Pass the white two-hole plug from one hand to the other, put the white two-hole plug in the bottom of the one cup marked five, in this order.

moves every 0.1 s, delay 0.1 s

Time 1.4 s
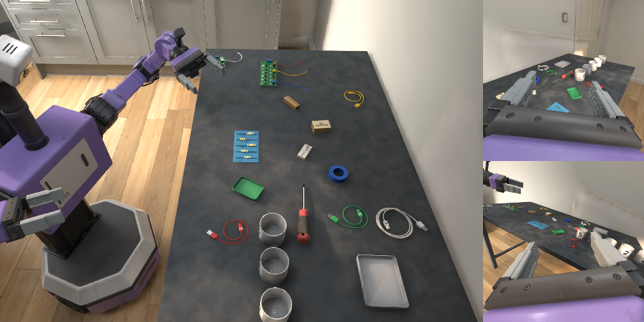C549 R401651356590507542542463417094e295702305 L476644460565507424425521438094e401695552

hold
R500498500 L500498500
R500494500e500494500 L500495500e500494500
R500489500e500488500 L500489500e500488500
R500483500e499482500 L500482500e500482500
R500477500e501478500 L500476500e501478500
R500471500e503473498 L500471500e502473499
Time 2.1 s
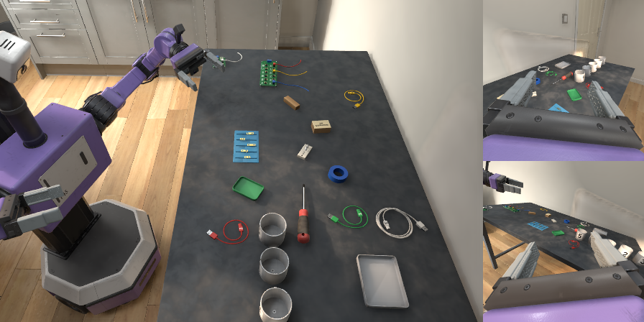C549 R401646356590507542542463417094e295697305 L476639460565507424425521438094e401689552

R500470500e503472499 L500470500e501472499
R499471500e501473499 L500472500e501473500
R500475500e500475500 L500475500e500475500
R500476500e499476500 L500476500e500476500
R500476500e500476500 L500476500e500476500
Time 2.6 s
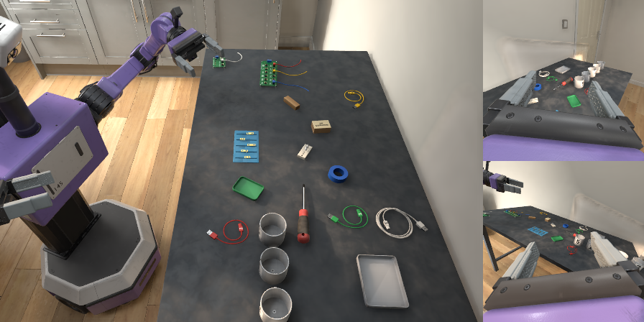C549 R401633356590507542542463417094e296685305 L476626460565507424425521438094e402677551

R500476500e500476500 L500476500e500476500
R500475500e500476500 L500475500e500476500
R500476500e500476500 L500476500e500476500
R500477500e499477500 L500477500e499477500
R500477500e499477500 L500477500e499477500
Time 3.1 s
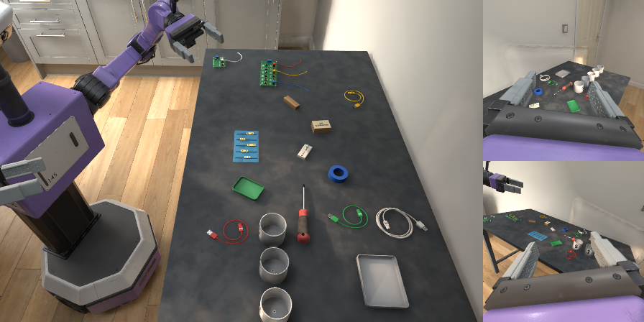C549 R401624356590507542542463417094e296676305 L476616460565507424425521438094e402669551

R500476500e500476500 L500476500e500476500
R500475500e500476500 L500475500e500476500
R500476500e500476500 L500476500e500476500
R500476500e500476500 L500476500e500477500
R500478500e499478500 L499478500e499478500
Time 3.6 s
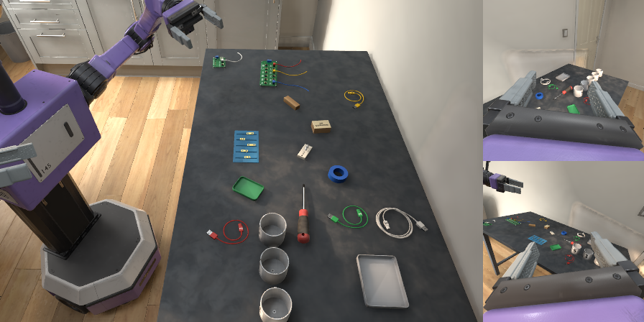C549 R401613356590507542542463417094e296665305 L476606460565507424425521438094e402658551

R500477500e500478500 L499477500e500477500
R500478500e499478500 L500478500e499477500
R499479500e498478501 L500479500e499478501
R500484500e496481502 L500484500e498481501
R500490500e497488502 L500490501e498488501
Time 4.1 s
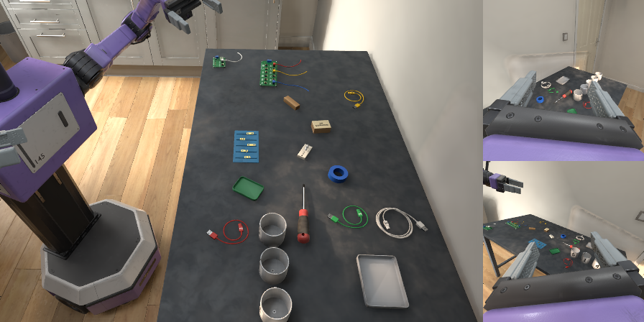C549 R401602356590507542542463417094e295653305 L475595460565507424425521438094e401646552

hold
hold
R500499500 L500499499
hold
hold
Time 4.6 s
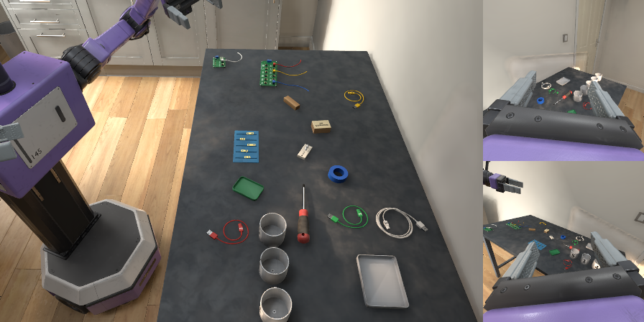C549 R401600356590507542542463417094e295652305 L476593460565507424425521438094e401645552

hold
B502500500
B509500498
B520500495
B532500492
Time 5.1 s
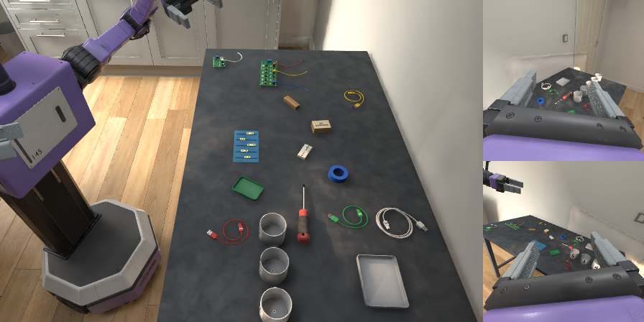C549 R402600356590507542542463417094e296652305 L476593460565507424425521438094e402644551

B542500490
B551499488
B558499486
B563499485
B566499485
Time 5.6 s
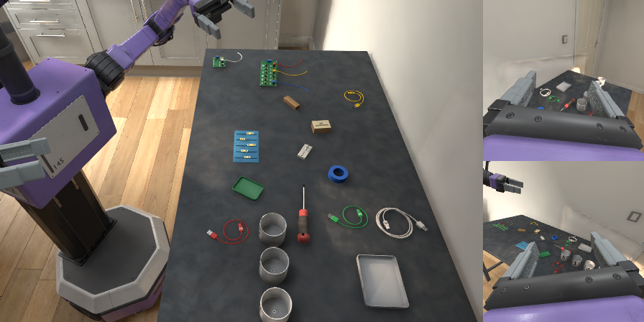C549 R420600344592507539538463415094e312652297 L499593445561507421422521441094e428644539

B568499484
B568499485
B565499485
B559499486
B552499488
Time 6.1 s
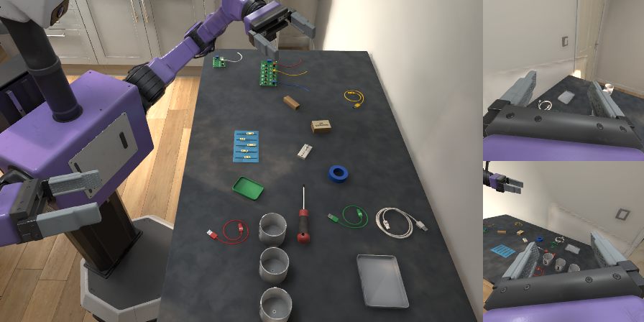C549 R451600323594507533533463413094e341652283 L535593419556507418418521446094e473644516

B544500491
B535500493
B524500494
B513500496
hold
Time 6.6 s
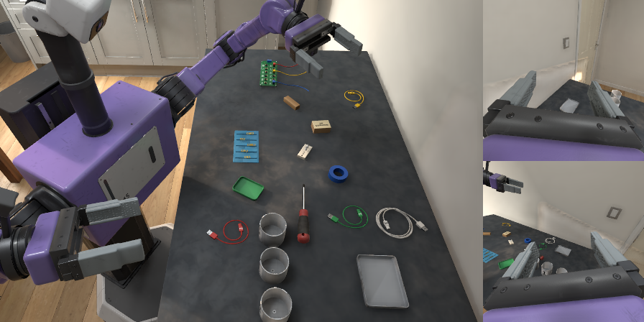C549 R465600313595507530531463412094e352652277 L552593406554507416417521448094e489644507

hold
hold
hold
hold
hold
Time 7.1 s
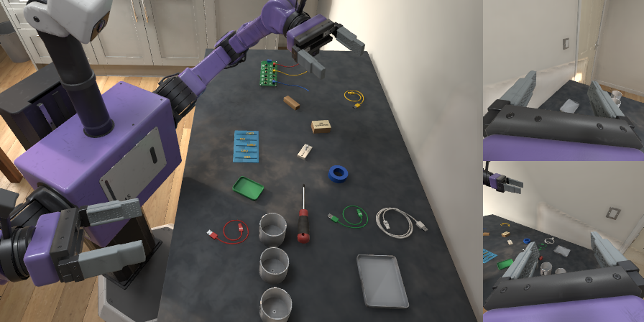C549 R465600312595507530530463412094e353652276 L552593406554507416417521448094e490644506

hold
L503507498501501501496
L508516494503502502493
L515530489507503504500
L520541486509504506496
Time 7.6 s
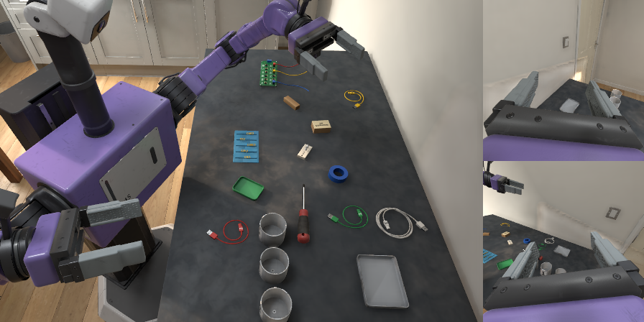C549 R465600312595507530530463412094e353652276 L553595405553508416416521449087e491644506

L524550484511505507500
L526554482512505507497
L527555482512506507500
L527556482512506508496
L527556482512505508500
